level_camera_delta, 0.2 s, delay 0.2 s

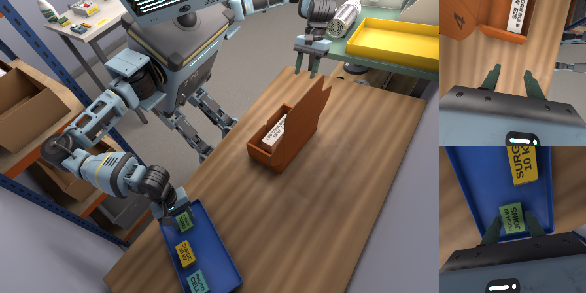R -277 748 285, 10 98 -19, -88 0 -48, 51. L 199 609 761, -23 93 -27, -75 1 66, 50. Base. Camera 776, -16 78 60, 98 20 0

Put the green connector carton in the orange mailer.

R499507500500500500497 B500500500
